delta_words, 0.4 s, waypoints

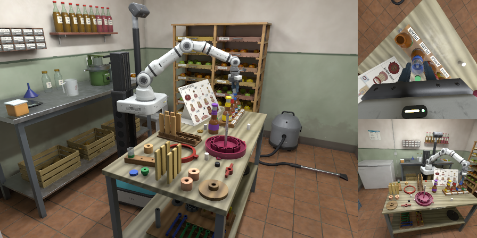R 439 427 1757, 12 99 7, 47 1 -88, 33. Base. Camera 647, 0 35 93, 100 0 0

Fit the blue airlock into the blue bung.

R down 23 close 8 B500500500
